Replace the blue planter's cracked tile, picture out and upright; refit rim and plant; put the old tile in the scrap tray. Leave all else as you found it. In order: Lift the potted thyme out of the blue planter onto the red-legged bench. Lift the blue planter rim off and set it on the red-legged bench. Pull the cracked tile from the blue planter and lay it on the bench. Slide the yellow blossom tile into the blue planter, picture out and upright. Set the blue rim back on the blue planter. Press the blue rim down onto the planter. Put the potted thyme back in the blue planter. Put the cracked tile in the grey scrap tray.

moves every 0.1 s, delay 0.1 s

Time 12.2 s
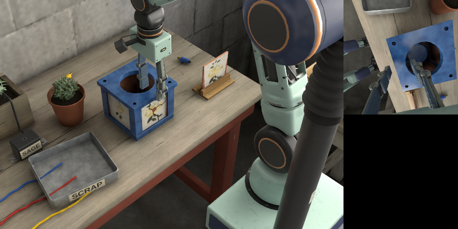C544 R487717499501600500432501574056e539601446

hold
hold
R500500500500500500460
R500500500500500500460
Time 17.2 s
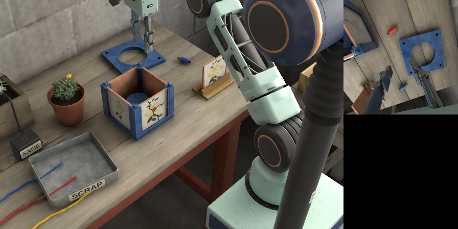C544 R479718557500600501441499581050e524627480

R508483444499497500500
R509492440499497500500
R509496439499496500500
R509499439499496499500
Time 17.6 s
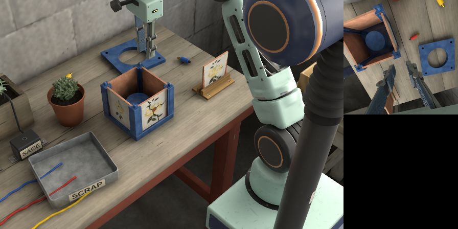C544 R482712535500600501437499578032e529613466

R509499441499497499500
R508499446499497500500
R508499452498497500500
R506499465
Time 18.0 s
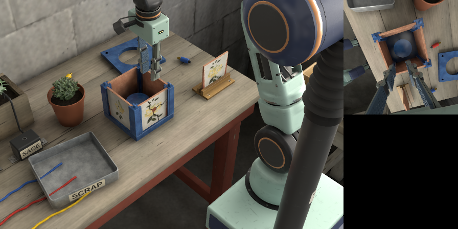C544 R485711510500600501433499575032e538603449

R503500478499499499500
R501500489
hold
hold
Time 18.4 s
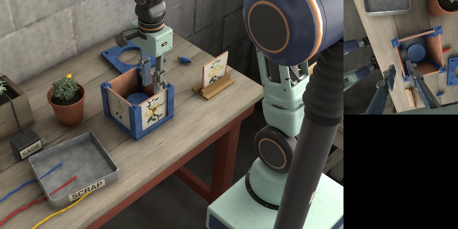C544 R487711499500600501432500573032e542600443

hold
R500507500
R500515500
R500522501
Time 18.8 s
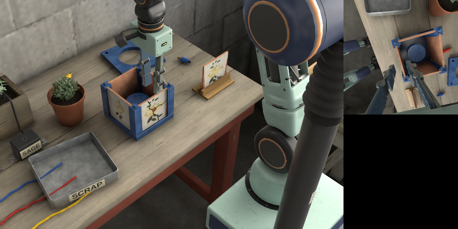C544 R487713499500600500432500573032e540600444

R500525501499500501500
R500522500
R500516500
R500509500
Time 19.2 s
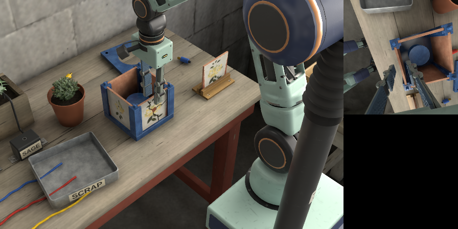C544 R487722499500600499432500573032e537602448

R500506500
hold
hold
R500500500501500500468
